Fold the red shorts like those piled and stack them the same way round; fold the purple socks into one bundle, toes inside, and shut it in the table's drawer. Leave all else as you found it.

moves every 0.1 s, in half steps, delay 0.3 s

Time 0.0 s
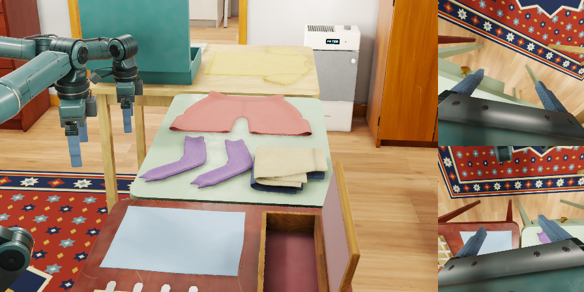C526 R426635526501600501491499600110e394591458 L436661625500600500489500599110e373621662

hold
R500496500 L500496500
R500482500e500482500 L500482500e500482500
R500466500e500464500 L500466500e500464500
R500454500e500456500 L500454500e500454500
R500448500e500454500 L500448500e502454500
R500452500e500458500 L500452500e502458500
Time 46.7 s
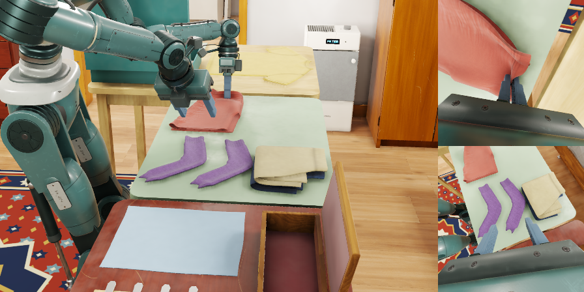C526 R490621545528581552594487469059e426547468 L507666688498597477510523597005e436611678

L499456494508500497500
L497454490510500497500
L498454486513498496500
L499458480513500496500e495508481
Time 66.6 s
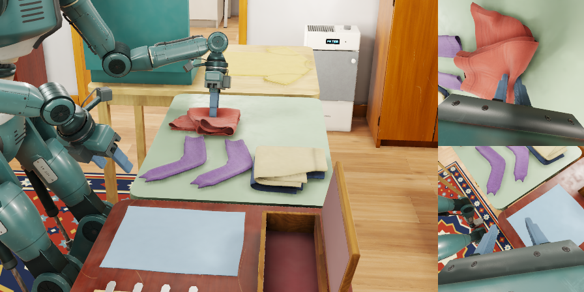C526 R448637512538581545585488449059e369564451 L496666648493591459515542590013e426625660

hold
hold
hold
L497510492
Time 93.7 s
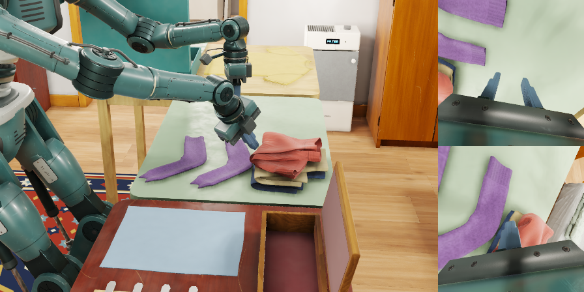C526 R522656577545582537562442553000e441587512 L511650628501600493489507599045e445609665

R485492485505530490513
R487490487505530490500
R487492487505532490507
R491490487505532490500
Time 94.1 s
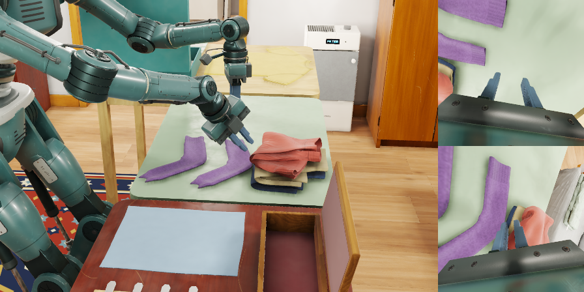C526 R518654574554578531567438541015e440586506 L511650628501600493489507599045e445609665

R491492489505530490505
R493492491505528490500
R495494490503524492500
R498496494502516494500
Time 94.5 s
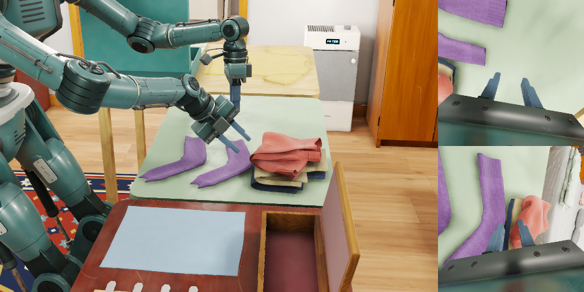C526 R516652571566572520569431523029e436591503 L511650628501600493489507599045e445609665

R500498496502510496500
hold
hold
hold
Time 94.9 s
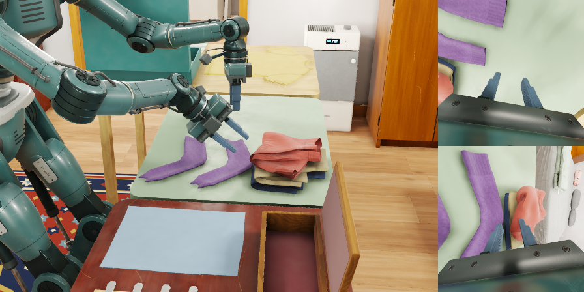C526 R514650569573568509567426509034e434595503 L511650628501600493489507599045e445609665

hold
R504498502500502502503
R510496503502504504504
R518494505504508506500
R526492504505512510503
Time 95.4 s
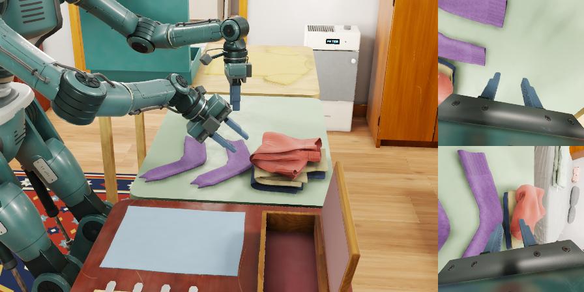C526 R515650569573567508567426507035e434596504 L511650628501600493489507599045e445609665

R530492504507514513500
R533494505509516515503
R531496508509516515500
R527496506509516515503
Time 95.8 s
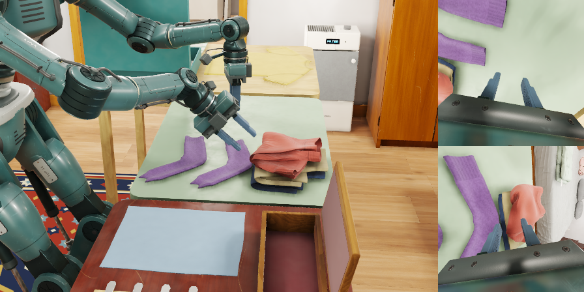C526 R519649570570571505571430500041e436595507 L511650628501600493489507599045e445609665

R520498504509516513500
R518500505509516513500
R518506505507512511500
R514512503502506506500
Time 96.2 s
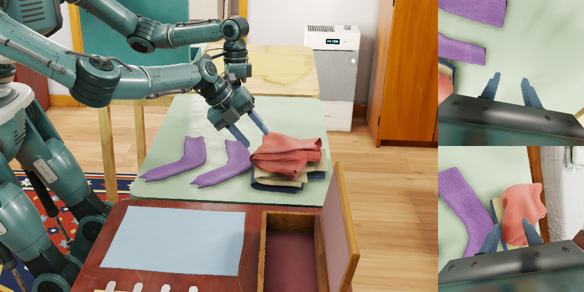C526 R525648571562579503578439486047e439592516 L511650628501600493489507599045e445609665

R510518501500502502500
R508524501
R506520502
R502512502
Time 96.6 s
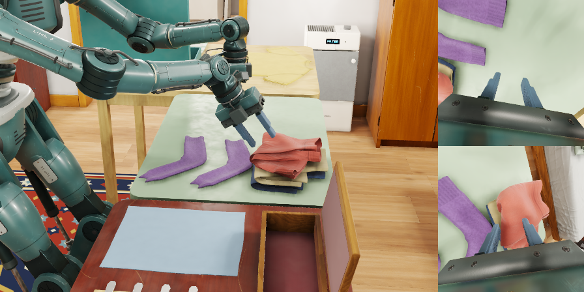C526 R528650572556583502581446478047e441591523 L511650628501600493489507599045e445609665

R500506500
hold
hold
hold
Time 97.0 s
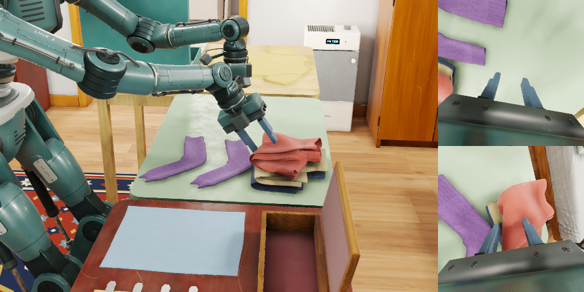C526 R529654572556583502581446478047e441592526 L511650628501600493489507599045e445609665

R502502500500500500495
R504504498500500498489
R506506500
R506506498500500498493
R504504500
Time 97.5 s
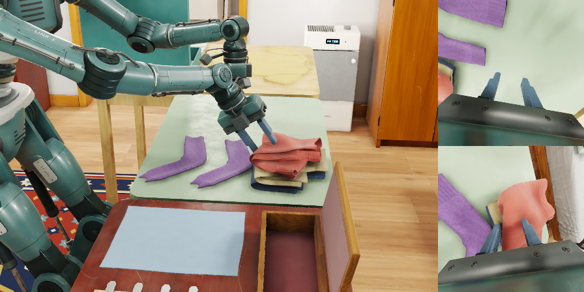C526 R530654572556583502581446478040e441592527 L511650628501600493489507599045e445609665

R504504500500500500494
R504504500
R506502500500500498494
R506504498
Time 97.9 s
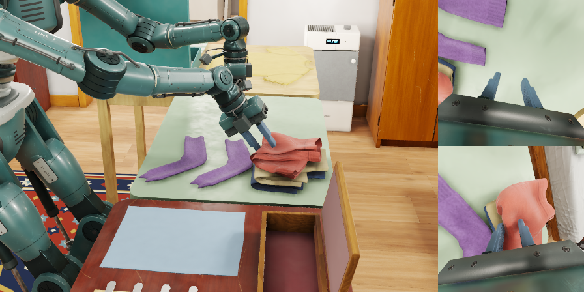C526 R531656572557582502580445478025e440592528 L511650628501600493489507599045e445609665

R504504498500502498494
R504504498
R506506498500500498494
R506506498500500498494
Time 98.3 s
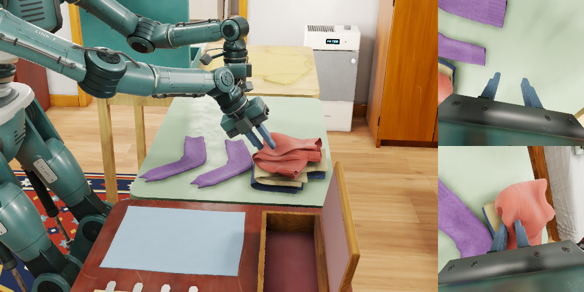C526 R532656571558582502580444478014e440592529 L511650628501600493489507599045e445609665

R504506498500500500495
R502504498500500500495
R502504498
hold
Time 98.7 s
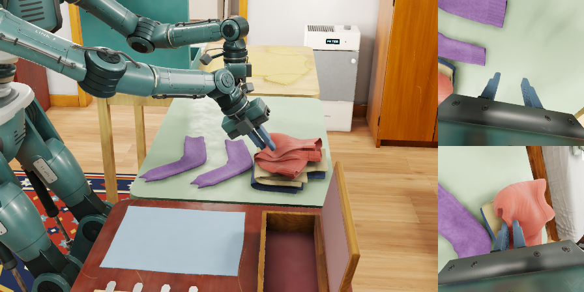C526 R533657571559581501579443477009e440592530 L511650628501600493489507599045e445609665

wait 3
R500502500500498500500
R500498498
R502490498502496498500
R502482498504492496500
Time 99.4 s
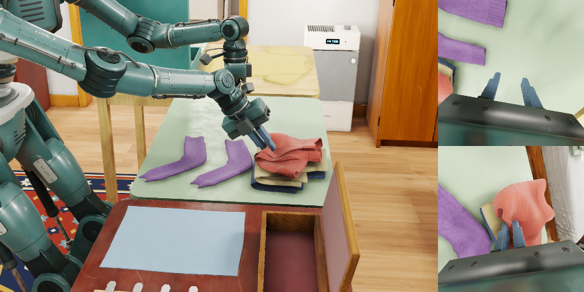C526 R533657571559581502579443478009e440592530 L511650628501600493489507599045e445609665

R500476496506490494500
R500472496508490493500
R500470496508486493500
R502470494507484491500
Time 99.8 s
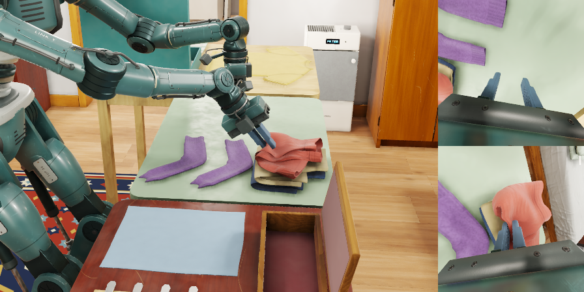C526 R533654571561579505578441480008e440592526 L511650628501600493489507599045e445609665

R501472490509484491500
R501474490509484491500
R501476490507484491500
R501480492506486494500
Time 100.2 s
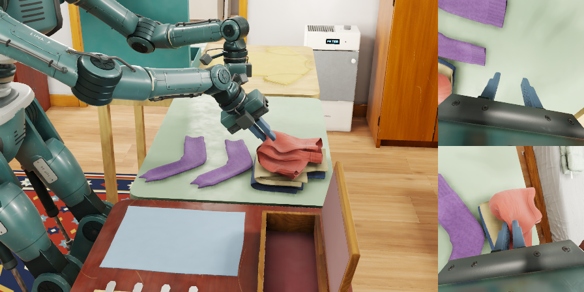C526 R533648570564575515577438484008e440592516 L511650628501600493489507599045e445609665

R502486494504490496500
R502492494
R500496498502498498500
hold
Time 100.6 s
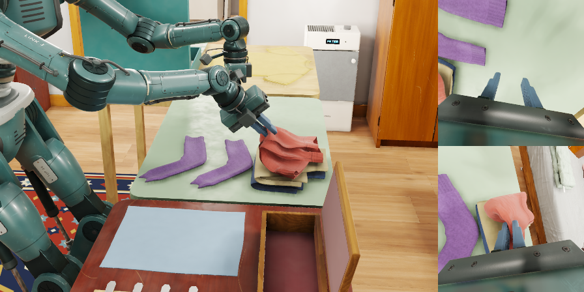C526 R533643567566570526575434489008e438591508 L511650628501600493489507599045e445609665

hold
hold
hold
R500502498
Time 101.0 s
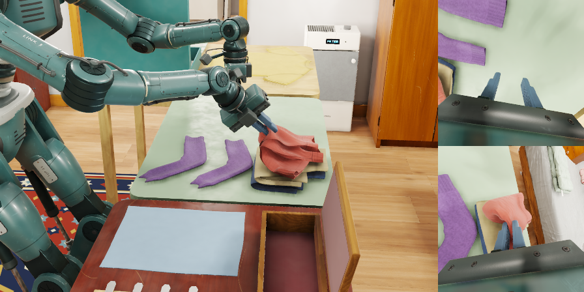C526 R533642567566569529574433490008e438591506 L511650628501600493489507599045e445609665

R498504496
R496508494
R495512492
R493516489
R493518487
R493516485498496498500
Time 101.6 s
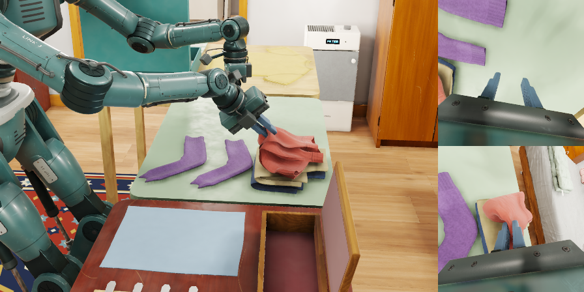C526 R533643566566569529574433490008e437591506 L511650628501600493489507599045e445609665

R493514485498494496500
R491514485498492496500
R491514485498492496500
R493512483498494496500
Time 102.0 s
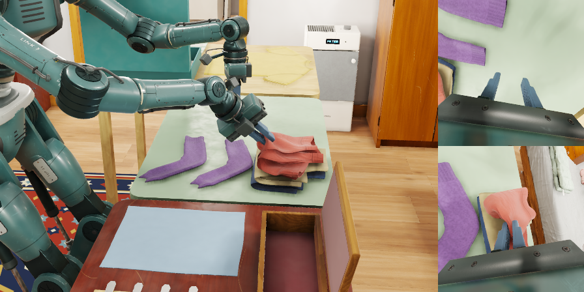C526 R531646563567569529573432492008e436593504 L511650628501600493489507599045e445609665

R495508484498496496500
R497506488498496498500
R498504494
hold
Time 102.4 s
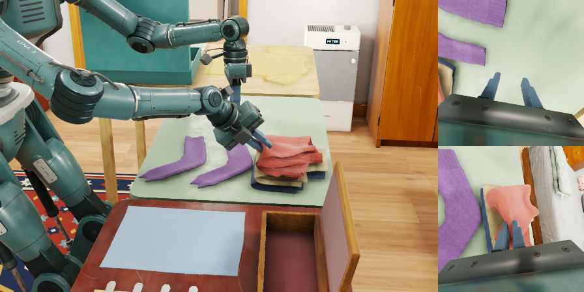C526 R530649559567567531571430496008e434594500 L511650628501600493489507599045e445609665

hold
hold
R498502500498502498500
R498504500496504498500
R498506500494506498500
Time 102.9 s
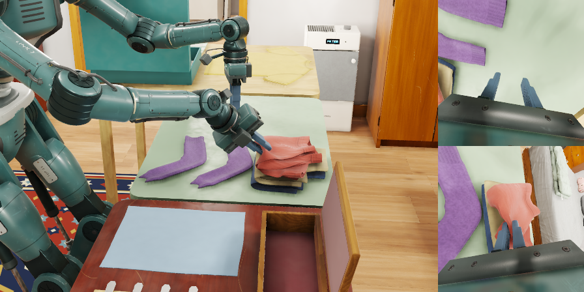C526 R529650558567567532571430498008e433594499 L511650628501600493489507599045e445609665

R498508500492510499500
R496510500490512499500
R496512500488514499500
R496516500488514499500
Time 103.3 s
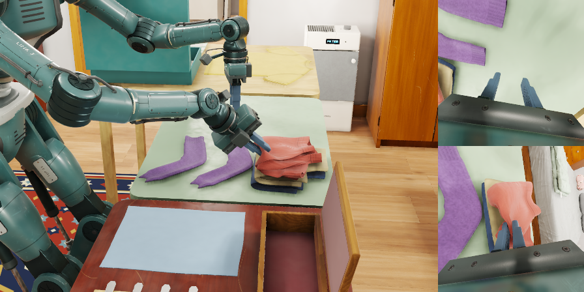C526 R529651558569567527570429498008e433595499 L511650628501600493489507599045e445609665

R496514502490514499500
R498514500492512501500
R498512500492510501500
R498510500494508500500
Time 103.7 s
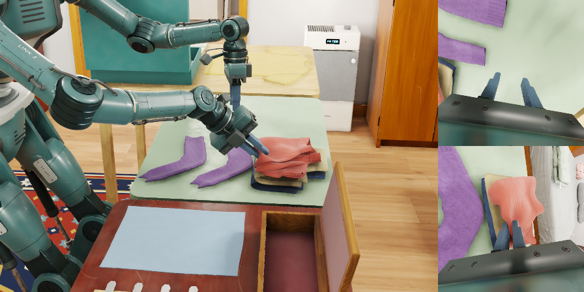C526 R528654558572568515569428497008e433598503 L511650628501600493489507599045e445609665

R498508500496504500500
hold
hold
hold
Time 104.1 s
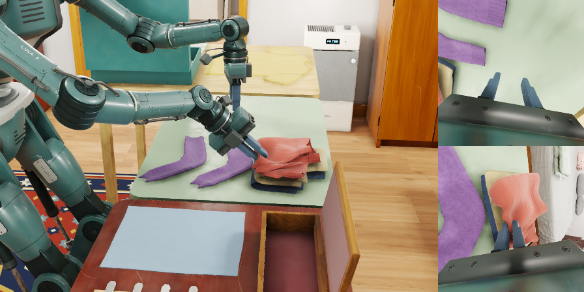C526 R527655559572569506569428495008e433600507 L511650628501600493489507599045e445609665

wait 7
L504500494498500500500
L507500485496502498500
L512498471494502496500
L517498459492502495500
L522496448487502493500
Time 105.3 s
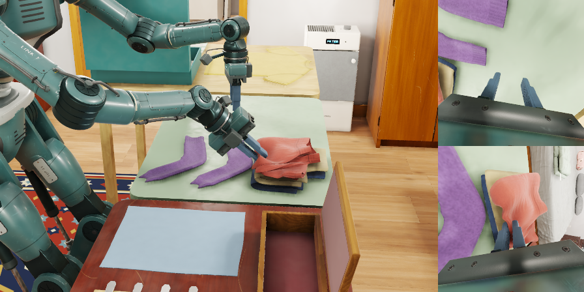C526 R527655559573569506569428496008e433600508 L512650627501600492489508599045e445609665

L526496442485502491503
L527496440485502491500
L527496440487502491500e512494473
L525494440487502491500
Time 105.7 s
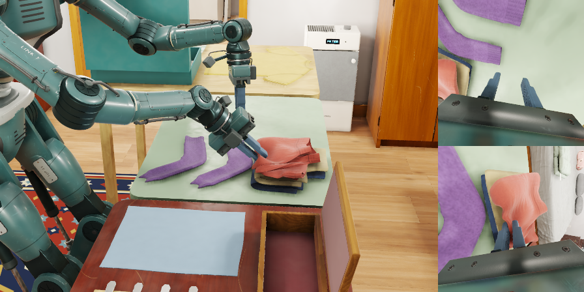C526 R527655559573569506569428496008e433600508 L516649616506598483492517598048e448609659

L525494440485502491500
L525496440485502491500
L527496440485502491500
L525496440485504491500
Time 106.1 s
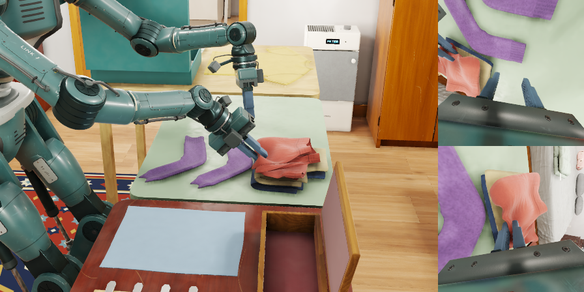C526 R527655559573569506569428496008e433600508 L521648604511596475494526596048e450608654

L525494440487502491503
L524494446487502493500
L518496454490502495500
L514498469492500495500
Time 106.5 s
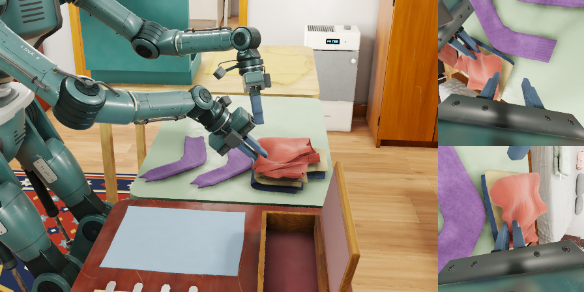C526 R527655559573569506569428496008e433600508 L528647589517591463499538593048e452607644

L509498481
L505500492498500498500
hold
L500502500
